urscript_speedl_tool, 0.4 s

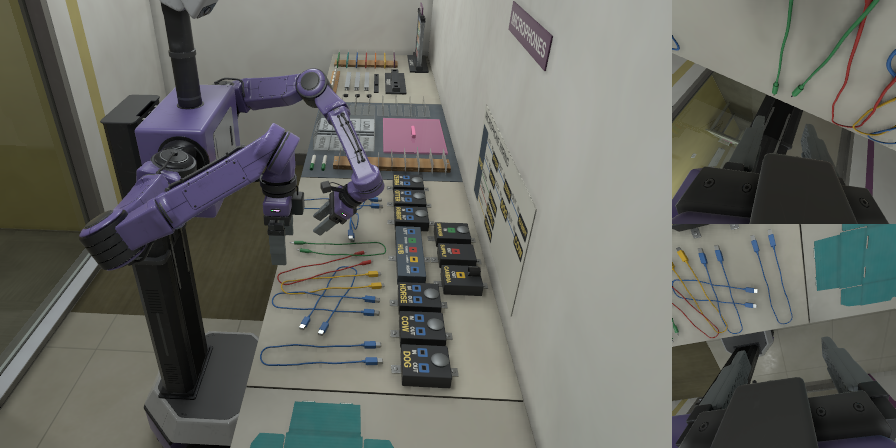R -109 621 891, 0 100 0, -6 0 -100, 94. L -50 845 1316, -65 74 16, 2 22 -98, 50. Base. Camera 951, 0 54 84, 100 0 0

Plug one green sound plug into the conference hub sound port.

speedl(in_tool([0.000, 0.000, 0.000, 0.00, 0.00, 0.00]), a=5) # right
rq_move(0) # right
speedl(in_tool([0.013, 0.020, 0.096, 0.01, -0.23, 0.52]), a=5) # left
rq_move(120) # left
set_base([0.000, 0.000, 0.000])
